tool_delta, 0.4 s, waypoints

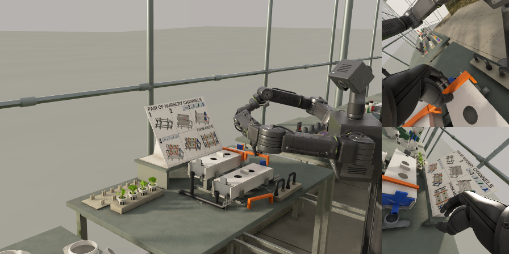R 272 486 2031, -14 99 -3, -98 -14 -16, 20, tips 12 23 105, 20 56 105, 5 56 105, -8 34 55, -18 33 49. L 314 556 1761, 3 100 1, -68 3 -74, 11, tips 13 -27 104, 20 -51 105, 5 -51 105, -9 -35 48, -18 -34 43. Base. Camera 1545, 0 24 97, 100 -2 0

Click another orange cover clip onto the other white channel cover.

R501501499500500500499t500500500m500500500r500500499l500500500 L494490521500499502489t502485494i499508497m499508496r500500501l501501501 B500500500
